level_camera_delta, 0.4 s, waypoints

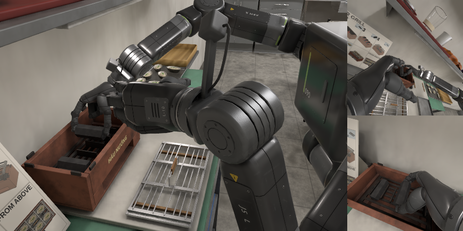R -231 413 669, -11 88 -45, -97 1 25, 75, tips 15 3 125, 24 93 126, 7 93 125, -10 43 56, -22 42 51. L -39 194 454, -2 23 97, 100 -8 4, 96, tips 15 12 123, 21 -106 124, 4 -106 125, -13 -107 122, -28 -104 102. Base. Camera 1397, -1 49 87, 100 1 0

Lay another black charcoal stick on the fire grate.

R495539490500500501485t501518500i499492501m500490500r500500500l500500500 L501500501500500500500m500500500 B500500500
